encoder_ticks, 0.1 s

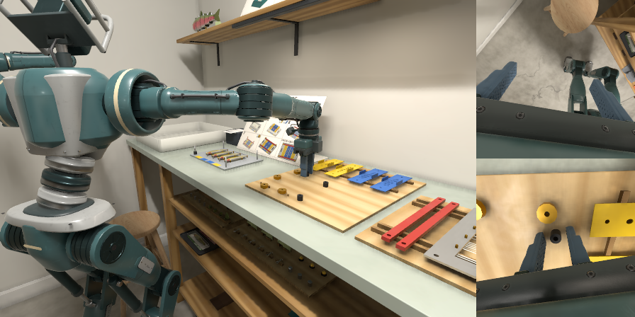R joints 86 94 -96 75 -87 81 -84, 319 -657 24, 0 0 -100, 90 -43 0, 32. L joints -12 116 27 111 118 -93 30, 365 370 236, 0 0 -100, 0 -100 0, 110. Torso joints 367. Base. Camera -576 -693 327, 92 29 -28, 29 -96 -3
3025,3120,958,2903,1055,2966,1095,32,1915,3368,2350,3306,3396,993,2389,110,367,0,0,2048

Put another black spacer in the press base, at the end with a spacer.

3025,3122,958,2905,1056,2962,1091,10,1915,3368,2350,3305,3396,993,2389,110,367,0,0,2048
